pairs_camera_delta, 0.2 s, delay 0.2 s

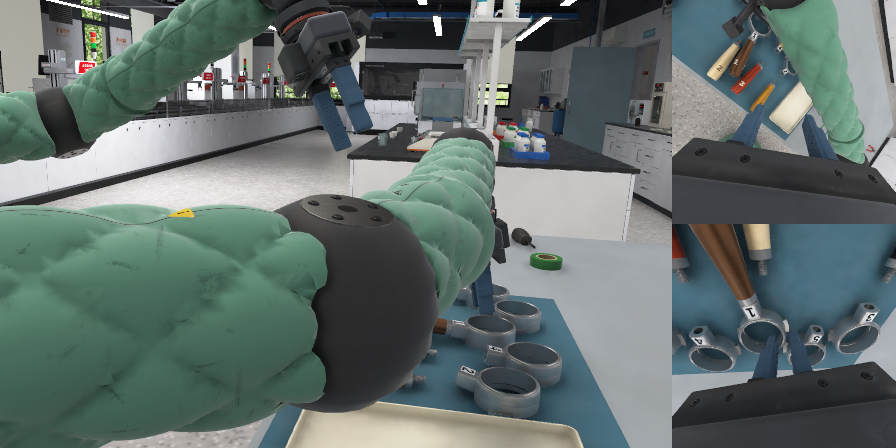R 211 111 829, 20 94 27, -9 -25 96, 18. L 17 -109 677, 38 92 -7, 34 -21 -92, 54. Camera 1218, 3 -97 -22

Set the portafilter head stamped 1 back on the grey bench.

R: position x=-7 y=-86 z=-22 | L: position x=+0 y=+0 z=+0
